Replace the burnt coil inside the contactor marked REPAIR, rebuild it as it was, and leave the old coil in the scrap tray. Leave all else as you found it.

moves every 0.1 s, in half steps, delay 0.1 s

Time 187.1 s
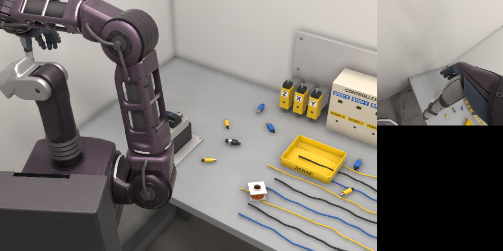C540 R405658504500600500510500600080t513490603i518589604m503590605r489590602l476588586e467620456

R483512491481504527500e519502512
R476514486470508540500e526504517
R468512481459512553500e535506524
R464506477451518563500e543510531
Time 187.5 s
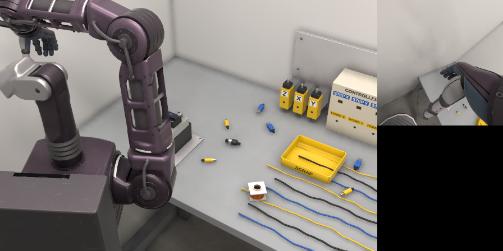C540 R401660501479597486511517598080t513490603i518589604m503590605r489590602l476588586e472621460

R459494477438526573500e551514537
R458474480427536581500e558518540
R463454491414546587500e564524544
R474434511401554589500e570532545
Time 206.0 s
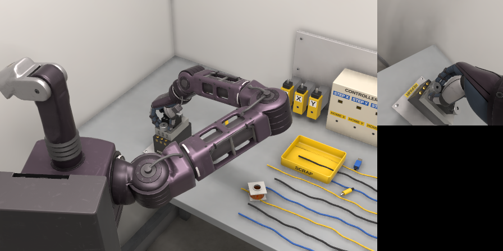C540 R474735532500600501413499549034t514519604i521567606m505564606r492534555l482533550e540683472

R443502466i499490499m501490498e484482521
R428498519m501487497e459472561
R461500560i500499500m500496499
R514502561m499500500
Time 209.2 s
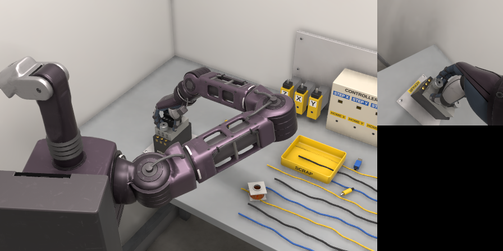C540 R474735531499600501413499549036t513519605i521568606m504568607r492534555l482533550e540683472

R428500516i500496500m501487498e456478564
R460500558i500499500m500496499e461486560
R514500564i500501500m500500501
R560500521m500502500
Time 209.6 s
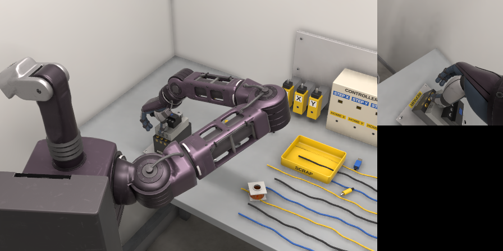C540 R464735531501600500412500548026t513519605i520558605m506558605r492534555l482533550e535680480

R575498478t491500500
R538500446
R487502434t497501500
R443502466i499490499m501490499e486484520
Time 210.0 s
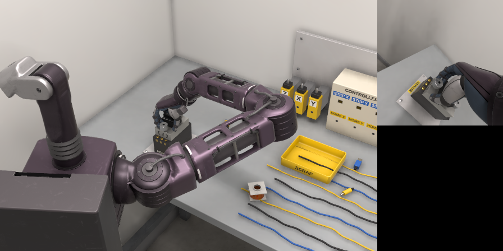C540 R473735529500600501413499549036t513519605i520564606m505571607r492534555l482533550e541684471

R427498517m500486498e458476563
R461500560i500499500m500496500e462488559
R514502564m499500500e484506525
R560500521i500501500m500502500
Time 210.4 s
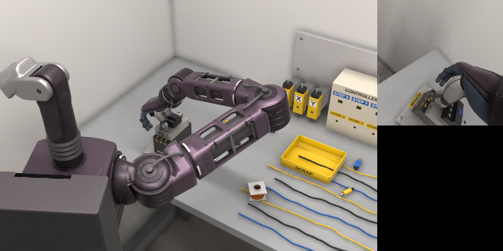C540 R464735531500600500412500548026t512520605i520558605m505557605r492534555l482533550e535681480

R575498478t491500500
R541500447
R488502435t496500499
R443502466t499500499i499489499m501491498
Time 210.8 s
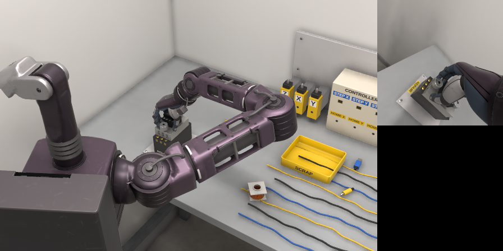C540 R473735529500600501413499549035t513519605i520565606m504570607r492534555l482533550e541684471

R428500519i500496500m500488498e458478563
R461500557i500499500m500497500e463486556
R514500561i500501500e485504522
R559500519m500501500e522514471
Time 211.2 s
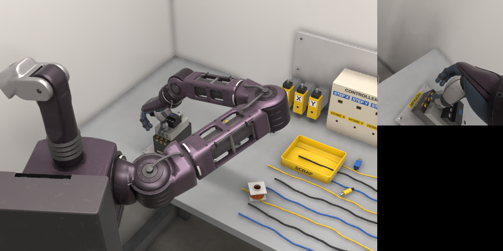C540 R465735533500600499413501548026t516519604i520558605m505558605r492534555l482533550e535681480

R575500478t491500501m500501500
R538500446t490503500
R485500435t497501500
R444502467t500501500i499490499m501490498
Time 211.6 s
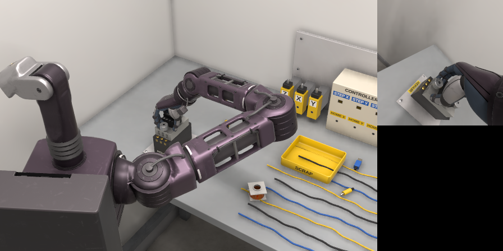C540 R474735531499600501413499549036t512519605i521567606m505568607r492534555l482533550e540683472

R429500520t501500500i500497500m500488498
R461500560m500497499
R509500564500502500500i500501500m499500500
R539500524500512500500m500502500e510500485
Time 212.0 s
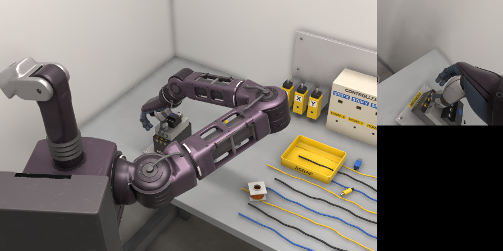C540 R464735532500600500412500548026t512520604i520559605m506557605r492534555l482533550e535682480

R541500490503524501500m500501501
R521500484501534502500t490504499
R504500491500538500500
R499500498500526500500t499501500
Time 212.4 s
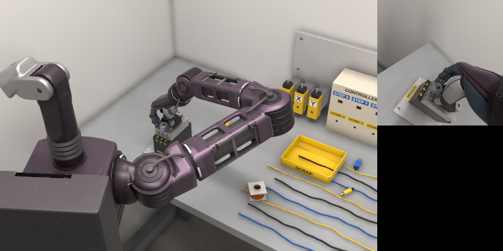C540 R471735533500600500420500560028t513519604i520559605m505559605r492534555l482533550e538681475

Rt501500500
R499500498
hold
hold
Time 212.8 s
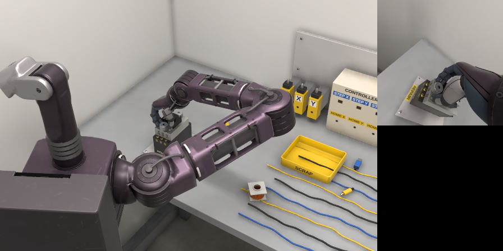C540 R471735533499600500428500569027t512519604i520559605m505559606r492534555l482533550e538681475

Rt500504500i500496500m500494499
hold
Rt500504500i500496500
Rt500504500i500496500m500500501
Rt500499500i500498500m499500500
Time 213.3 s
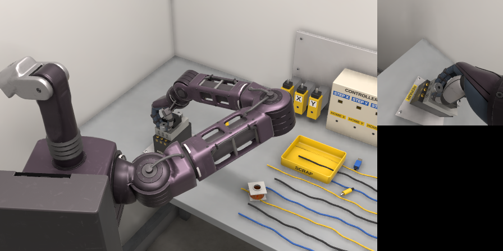C540 R471735533500600500428500569020t513522604i520556605m505555605r492534555l482533550e538681475

Rt501508498i500497499m500495498l500500499
Rt502516495i499493498m500491496r500500497l500500498
Rl501500498
R499498498502494499500t501515496i499493498m499491497l501500498
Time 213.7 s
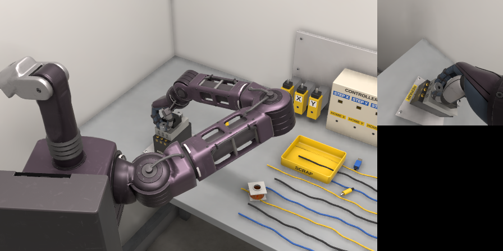C540 R471735533500600500428500569017t513525604i520554605m506554605r492534553l482533548e538681475

R499498498500480500500i499492498r500500498l501501498
R497498499500470500500r500500498
R497498499500466500500t501515495r500500498l500500498
R497496499500464500500
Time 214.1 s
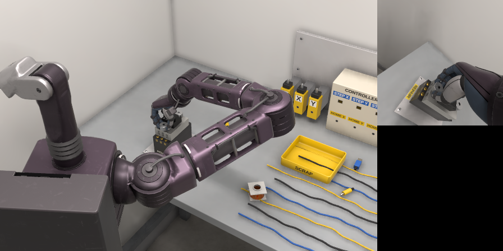C540 R471735533500600500419500558016t513525604i520554605m504553605r492534551l482534546e538682475

R499498498500464500500t501516494r500500498l500500498
R497498499500464500500t501517494i498492497m500491496r500500498
R497498499500464500500r500501498l500501498e492504514
R497496499500472500500i499491497m500490496
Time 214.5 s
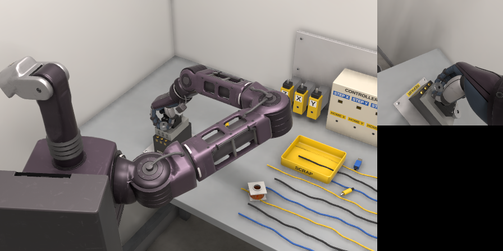C540 R471735533500600500407500537016t513525604i520554605m504554605r492534549l482534544e538684477

R497494499502486499500t500518494i499491497r500501499
R499492498r500501499l500501499
R499490498i498491497
R499492498499500498500t501519493
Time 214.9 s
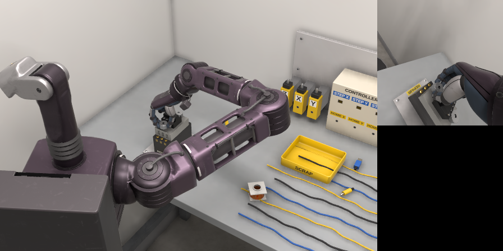C540 R471733533500600500404500528016t513525604i520554605m504554605r492535547l482535543e537684479

hold
Rt501520493i499490497m501489495r499501499
hold
hold
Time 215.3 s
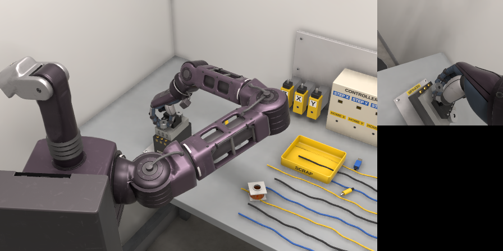C540 R471733533500600500404500527016t513525604i520554605m506554605r491536547l482535543e536683479

R497476499t501518494i498491497m499490496
R503454498500502500500t501516495i498492498m499491497
R533444497500508500500t500515495i499493498
R567448496500514500500t500514496m500492497
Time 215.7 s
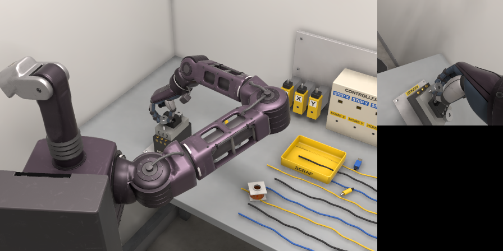C540 R473726533500600500404500529016t513525604i520554605m505554605r491536547l481535543e537681477

R595470496500518500500t500513496i499493498
R606492496500518500500i499494498e532514440
R610514499500518500500t501513496e529518442
R609526497500516500500t501512496e525522447
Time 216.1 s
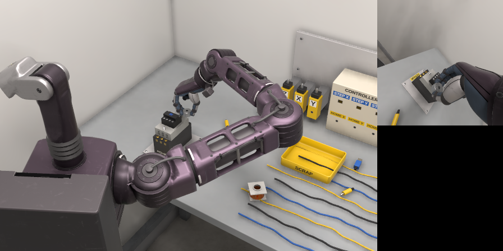C540 R494724532500600500409500541016t512525604i520554605m505554605r491536547l481535543e544684465

R600544498500516500500e520528454
R589562497499518498500t501512497m500493497e515526461
R568582498499518498500i499495499
R548594500499518498500
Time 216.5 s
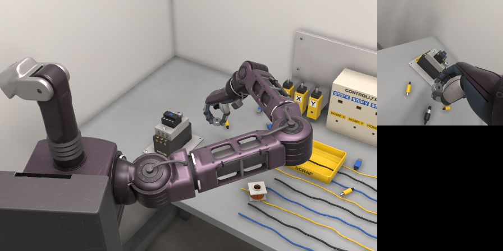C540 R511733531499600500414499550017t512524604i520553605m505553605r491536547l481535543e546688458

R527600498500514500500
R509594499502508499500
R500576500
R497552499
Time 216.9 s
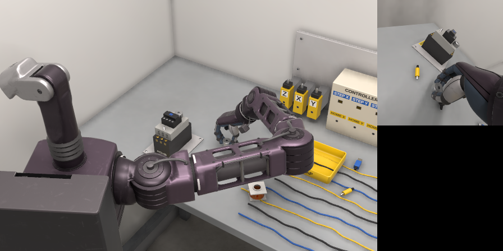C540 R516752531499600500418500557017t513524604i520554605m506554605r491536547l481535543e547693456

R497534499
R499522498
R499512498
hold
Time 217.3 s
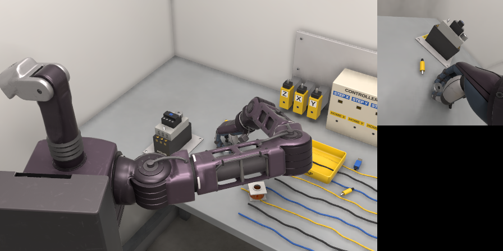C540 R516759531500600500418500557017t513524604i520554605m506553605r491536547l481535543e547696458

hold
R497500499t501509498i499496499m500495498
R497498499t500503499i500499499m500498499
Rt500499500i500501500m500501500
R497494499t500497500i500503500m500503500
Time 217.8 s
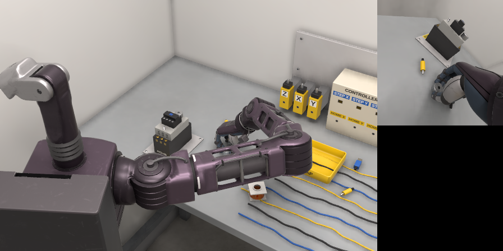C540 R516759531500600500418500557017t512524604i520554605m506554605r491536547l481535543e547696458

R497478499t500495500i500505500m500505500
R497456499500502500500t500487500i500514500m500514500r500499504l500499503
R494428501500506500500t500490500i500511500m500512500r500499503l501498504
R487406505500512500500m500508500r500498506l501497504e502472487
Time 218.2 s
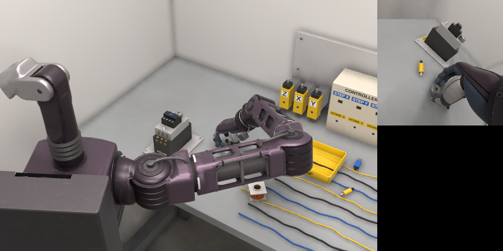C540 R516755531500600500418500557030t512518604i520560605m506560605r491536547l481535543e547695457

R472400512500516500500m500502500r500500503l501499504
R455404519500518500500r500500503l500500503
R434422529499518498500r500500502
R417440536499518498500l500500502
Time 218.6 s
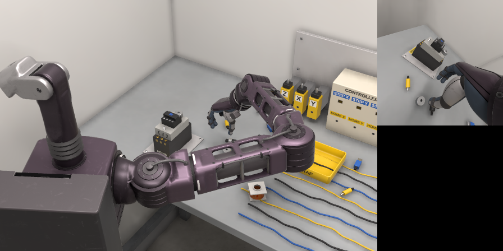C540 R511737533500600500424499565044t512511604i520567605m506568605r491535553l482533548e547690456

R404460542500518500500r500500501e473464562
R402478543501518502500r500500501e468464565
R406498541501516502500
R415514537500516500500
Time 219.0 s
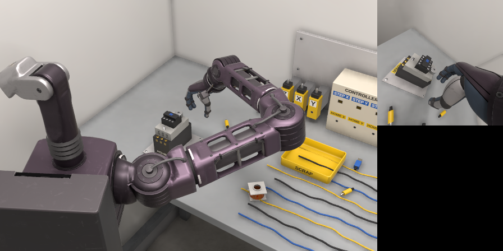C540 R494728541500600500433500574044t512511604i520568605m506568606r491534554l482533550e542683467

R441528525500512500500r500499501
R466534513502510499500
R486532504503506501500
R493524500501504502500
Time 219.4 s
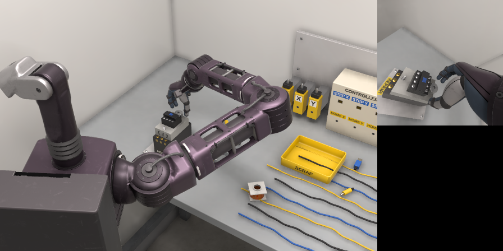C540 R482732547501600500439501580044t512511604i520568605m506568606r491534556l482533550e537681477

R497514499
hold
hold
hold
